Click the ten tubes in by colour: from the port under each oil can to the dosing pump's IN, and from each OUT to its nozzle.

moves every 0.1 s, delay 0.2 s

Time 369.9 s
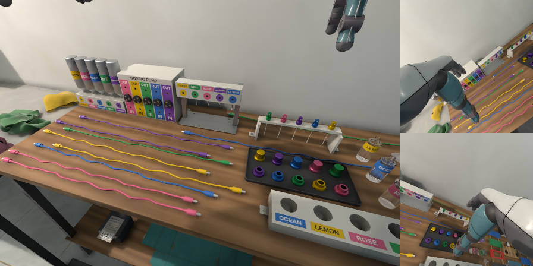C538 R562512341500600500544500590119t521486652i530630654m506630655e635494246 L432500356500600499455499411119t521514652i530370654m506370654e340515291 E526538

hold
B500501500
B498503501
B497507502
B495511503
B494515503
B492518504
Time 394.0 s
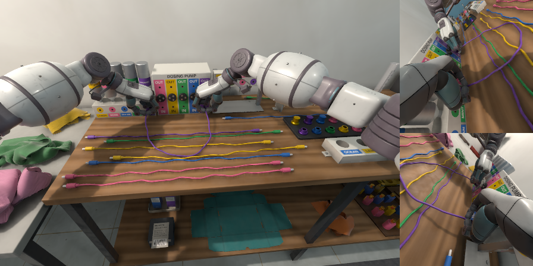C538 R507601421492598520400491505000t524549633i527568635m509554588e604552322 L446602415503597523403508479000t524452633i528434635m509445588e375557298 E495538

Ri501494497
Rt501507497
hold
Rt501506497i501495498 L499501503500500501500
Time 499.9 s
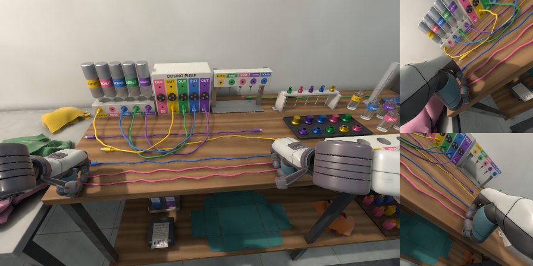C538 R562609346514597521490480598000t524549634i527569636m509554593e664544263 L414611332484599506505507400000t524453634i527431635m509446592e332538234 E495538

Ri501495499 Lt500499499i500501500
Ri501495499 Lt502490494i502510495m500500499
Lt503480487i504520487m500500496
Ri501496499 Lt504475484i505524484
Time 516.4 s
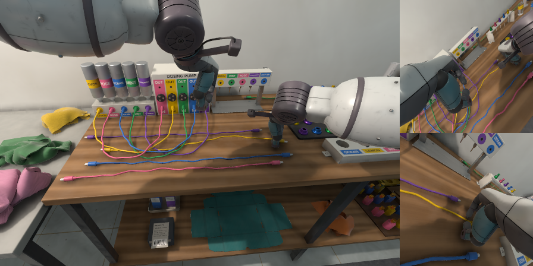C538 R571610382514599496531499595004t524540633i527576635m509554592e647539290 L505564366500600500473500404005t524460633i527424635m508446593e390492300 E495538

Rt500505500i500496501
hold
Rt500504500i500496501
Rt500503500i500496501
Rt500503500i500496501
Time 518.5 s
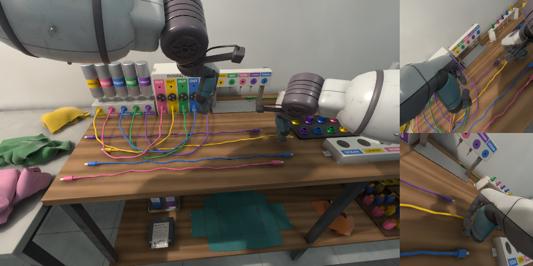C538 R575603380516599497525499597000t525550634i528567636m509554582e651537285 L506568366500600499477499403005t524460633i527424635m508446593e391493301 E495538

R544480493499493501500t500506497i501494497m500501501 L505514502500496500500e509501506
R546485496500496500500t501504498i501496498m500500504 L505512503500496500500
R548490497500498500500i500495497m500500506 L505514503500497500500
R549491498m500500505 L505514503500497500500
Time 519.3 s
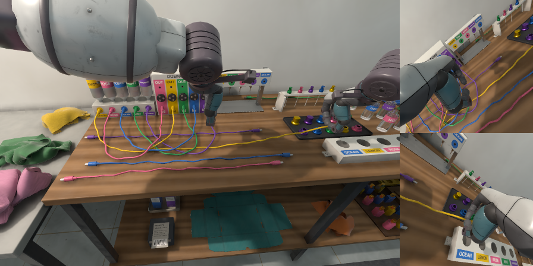C538 R616589376516599499510500600000t524549634i528568636m509554587e668535252 L510580369500600499488499401005t524460633i527424635m508446593e400498308 E495538

R549491498500499500500 L505513503501496500500
R549491498500499500500i501494497 L505513502501496500500
R549491498500498500500t501507497 L505513503500497500500
R548490498i501493496m500500499 L505513503500497500500
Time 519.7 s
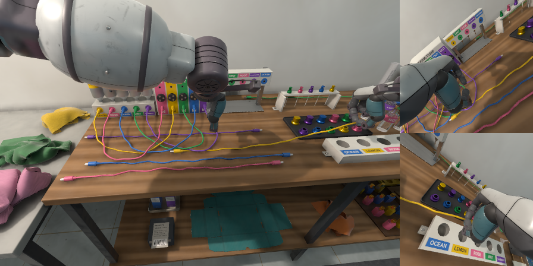C538 R637585374515599499508500600000t524549634i528568636m509554588e671536242 L512586370500600500493500400005t524460633i527424635m508446593e403500310 E495538

R548491497500499500500t501508496 L505513503500496500500
R547491497500499500500t501507496 L505513502500496500500e511505506
R546492498501499499500t501505497i501495497 L504513502500497501500e510503505
R536493499501499499500m500500501 L504510501500498500500
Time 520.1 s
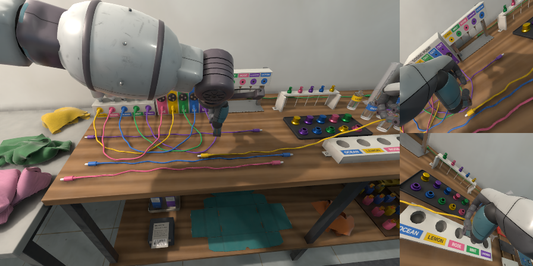C538 R655581373515599499506500600000t524549634i527568636m509554587e672536237 L514591371500600499498499400005t524460633i527424635m508446593e406502312 E495538

R524495499 L503507501500498500500
R512497499
Rt501506497i501494497
Rt501507497m500500499
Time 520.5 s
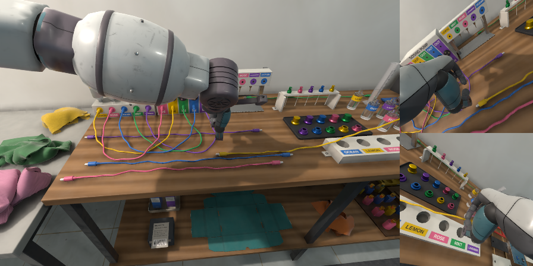C538 R669578373516599500505499600000t524548634i527568636m509554588e673536233 L516595371499600499501499400005t524460633i527424635m508446593e410504314 E495538

Ri501493496m500500498
Rt501508496m500500497
Rt501506497i501495497
Rt501505498m499500500 L499502500t500502500i499498500
Rm500500501 L497508496497499503500t500503500i499497500
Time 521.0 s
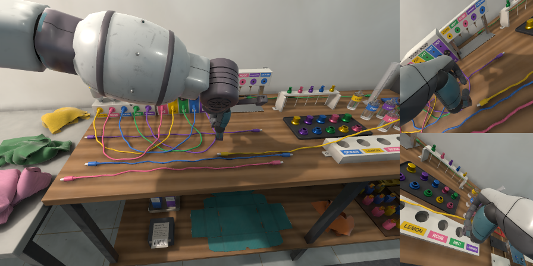C538 R669578373516599500505499600000t524548634i527568636m509554586e673536233 L516594371499600499501499400005t524460633i527424635m508446593e410504314 E495538

Rt501505497 L495516492494497506500
Rt501506497 L494523489493495509500i500499500e519502507
Rt501507497i501494497 L494528487492495510500e523503508
Rm500500499 L496526490494496508500
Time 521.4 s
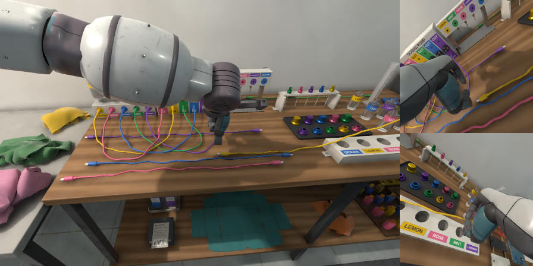C538 R669578373516599500505499600000t524548634i527568636m509554586e673536233 L513601368492599492506493400009t524463633i526421635m508446593e414505316 E495538

Rt501507496i501493496 L498522495497498504500
R499499500500499501500t501505497i501495497 L500515499
L501510499
R500500500500500500500m500500501 L502505498
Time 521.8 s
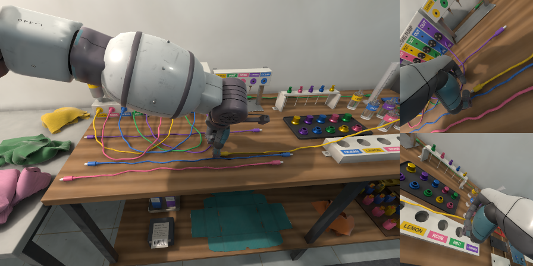C538 R669578373516599500505499600000t524548634i527568636m509554586e673536233 L512609365485598486510488401009t524463633i526421635m508446593e418507318 E495538

Rt501506497 L502504496
Ri501494497 L503504493
Rt501507497 L505503491
Ri501493496m500500499 L507503491e507497501
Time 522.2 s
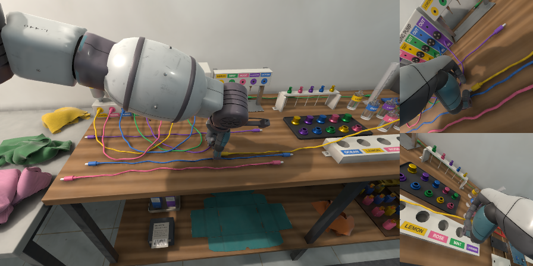C538 R669578373516599500504499600000t524548634i527568636m509554586e673536233 L512610364486598487510489401010t524463633i526419635m508446593e419509318 E495538

Rt501508496m500500498 L510503493e510498502
R501500500 L513503496i500502500
Rt501505498i501495498 L515503499i500501501
Rm500500501 L516503501
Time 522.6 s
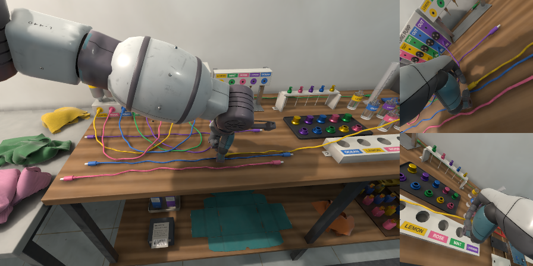C538 R669578373516599500504499600000t524548634i527568636m509554585e673536233 L516610362485598487510489401009t524463633i526421635m508446593e422508319 E495538

Rm500500502 L516503501
Rt501506497i501495497 L516503501
Ri501494497 L515503501
Rt501507496i501494496m500500499 L512504500i499498502e514502503
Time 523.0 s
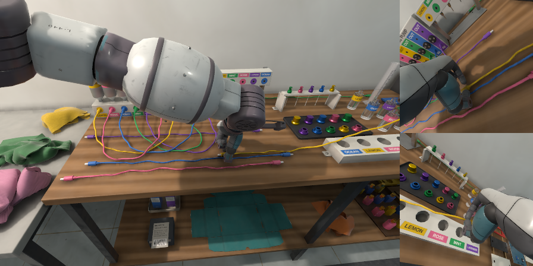C538 R669578373516599500504499600000t524548634i527568636m509554586e673536233 L523610362485598487510488401008t524463633i526423634m508446593e428509321 E495538

Ri501493496e500499500 L509505500e510500502
Rt501508496 Li499497502
Rt501506497i501495497
Rt501505497
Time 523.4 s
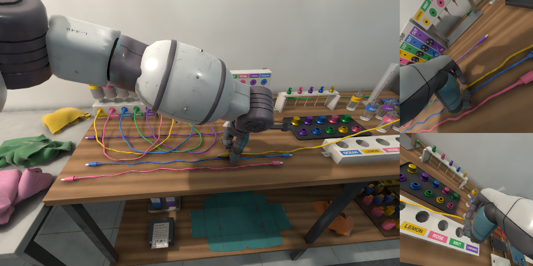C538 R669579373516599500504499600000t524548634i527568636m509554585e673536234 L526611363486598487510489401008t524463633i526422635m508446593e432509322 E495538

Rm500500501 Li499497502
Lt500496500i500502501
Rt501506497 Lt500495500i500504501
Rt501507497i501494497
Rm500500499 Lt500496500i500504501
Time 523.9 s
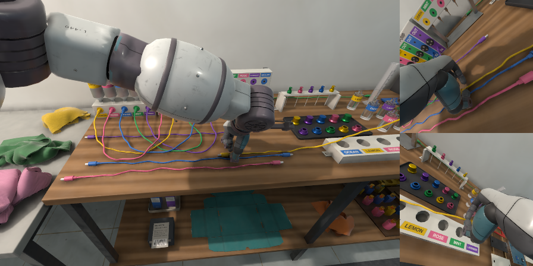C538 R669578373516599500504499600000t524548634i527568636m509554586e673536234 L526611363486598488510489401006t524461633i526423635m508446593e432509321 E495538

Rt501508496i501493496 Li500504501
Rm500500498 Lt500497500i500504501
Rt501507497i501494497 Lt500497500i500504501
Rt501505498i501495498m499500500 Lt500496500i500504501
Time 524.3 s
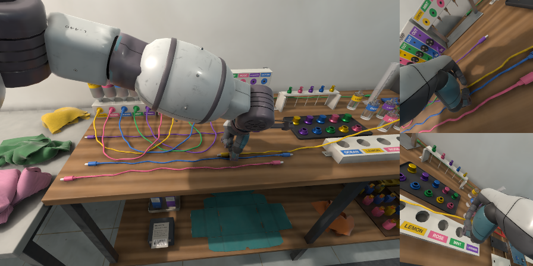C538 R669578373516599500504499600000t524548634i527568636m509554585e673536233 L526611363486598487510489401000t524457633i527428635m508446593e432509321 E495538

Rm500500502 Lt500496500i500504501
Ri501495497 Lt500496500i500504501
Rt501506497 Lt500496500i500504501
Rt501507496i501494496 Lt500495500i500504500
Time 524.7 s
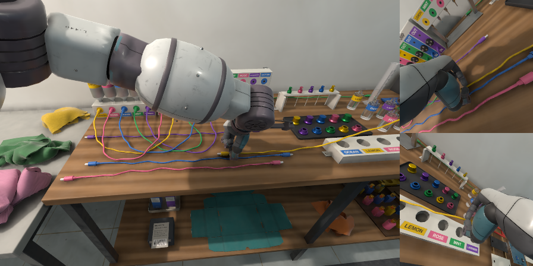C538 R669578373516599500504499600000t524548634i527568636m509554586e673536233 L526611363486598487510489401000t524453633i527432635m508446593e432509321 E495538

Rm500500499 Lt500499499i500501500
Ri501494497 Lt501495497i501504498m500500499
R498498501500498500500t501505498i501495498 L500504499m500500498
R493494500500495500500m500500501 L501499499m500500497
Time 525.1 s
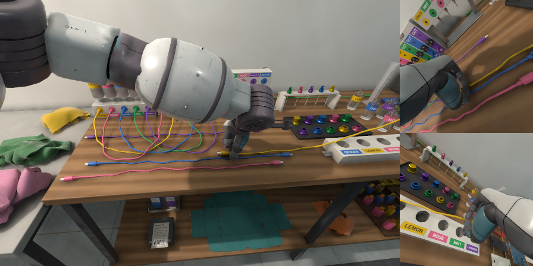C538 R669578373516599500504499600000t524548634i527568636m509554586e673536233 L526610363486598487510489401000t524452634i527432636m508446593e432509321 E495538

R486489500501491500500 L502491499
R479483499502486500500t501506497i501495497 L504479499i501505498
R475478498502482499500i501494497 L502467499500502501500t501494497m500500498e499482495
R474476498502481499500t501507496m500500499 L498459499500506501500i501506497m500500498e491474491
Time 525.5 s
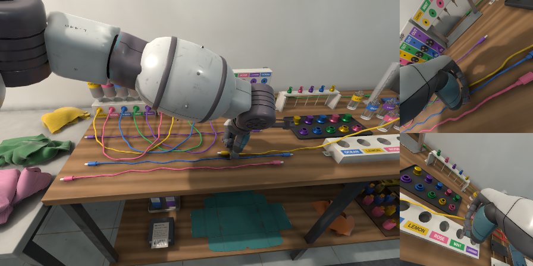C538 R665575373516599502495498600000t524548634i527568636m509554586e673535233 L527608362485598487510488401000t524452634i528433636m508446590e431508320 E495538

R473476499502481500500i501493496 L492456499501510500500t501493496m500500497e480473488
R473476500502481500500t501508496 L486454499502514500500t501492496i501507497m500500497e470474485
R470478500502481500500t501507496i501494496 L481454498502517501500i501507496m500500497e464477483
R466483501501482500500t501505497i501496497m499500501 L479454497502518501500t501491495i501508496e462479481
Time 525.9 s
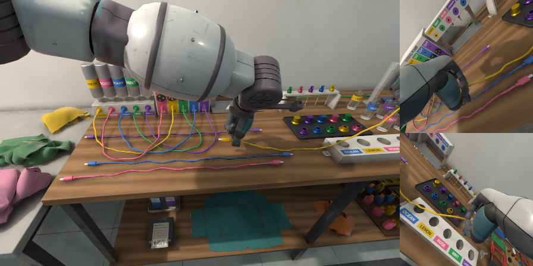C538 R654565373516598510467495594000t524548634i527568636m509554586e673535234 L525591362483598490499489401000t524452634i528433636m508446587e424497316 E495538

R460487505501484501500m499500502 L479454498502517500500m500500498e461482480
R453493509501486501500m500500503 L479455498502517500500t501490494m500500499e462484479
R448497510501487501500i501495498e495493520 L475460500501517501500i502509495e461488478
R446499510501487501500m500500501 L470468503501516501500t502489494i502510495m500500501e459499480
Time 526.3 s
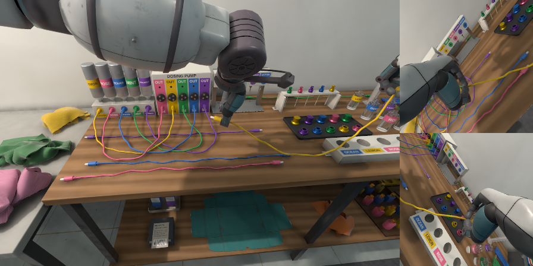C538 R638558374512598516445493583000t524548634i527568636m508554587e671534240 L517571362481598498474493404000t524452634i527433636m508446584e408489308 E495538

R445497511502487501500 L462478507500515501500t501491495i501508496e453520485
R444499511501487501500 L454490511499514501500t501493496i501506497m500500502e451528485
R445499511501487501500m500500499 L449498514499514501500t501495497i501504498m500500502e454524481
R446499511501487501500 L449499514499513501500m500500503e458519478
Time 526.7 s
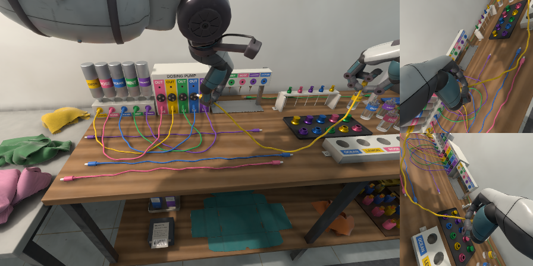C538 R615557379508597521430491571000t524548634i528568636m509554588e668530250 L503559364480598504452494413000t524452634i527433636m508446585e389494300 E495538

R447498511502487501500 L450498513499513502500e462518478
R447498511502487501500 L450498513499513502500e466516478
R448500512501487501500 L451498514499514501500m500500501e469515478
R449503514501487502500 L451499515499514501500e473515480
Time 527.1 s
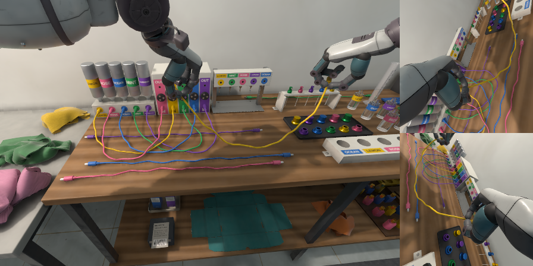C538 R595556383504597523419490558000t524548634i528568636m509554588e665529259 L484558369479598507438492422000t524452634i528433636m508446588e376499293 E495538

R451506517502487503500 L461502518500514501500
R452508518502487503500 L477506522502514499500
R453509520502487503500 L493510526502515497500
R453509520502486504500e475504536 L504513530503517496500
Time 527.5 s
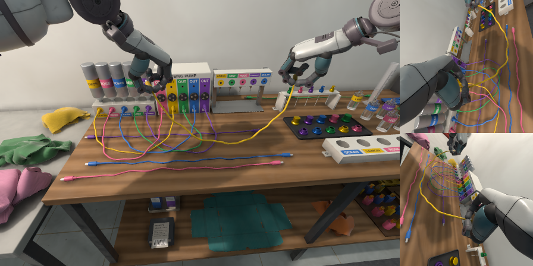C538 R572557389498597526410487541000t524548634i528568636m509554588e658528274 L465558375480597511423491437000t524452634i528433636m508446588e365506285 E495538

R453510520502486504500e472504537 L511514532503517496500
R453509520502486503500e470505536 L512515532503517496500
R453509520502487503500t501506497 L511514531504516495500
R454509520502487503500t501507497i501494497 L510516530504516493500
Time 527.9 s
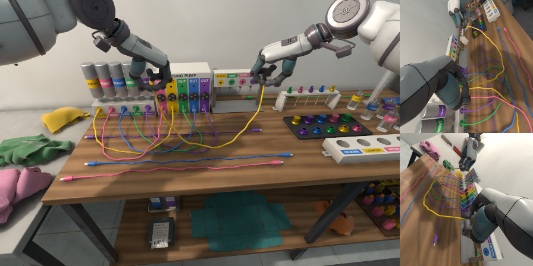C538 R549561399487596526404481519000t524548634i528568636m509554588e644530293 L466563389490598519409498460000t524452634i528433636m508446588e368518292 E495538

R460511520501489503500 L507516528504514491500e511529513
R471513521501492502500t501508496 L502517525504510489500
R484514518501496501500i501493496 L499515519504506489500
R493511513t501509496i501492496 L498511512503503490500
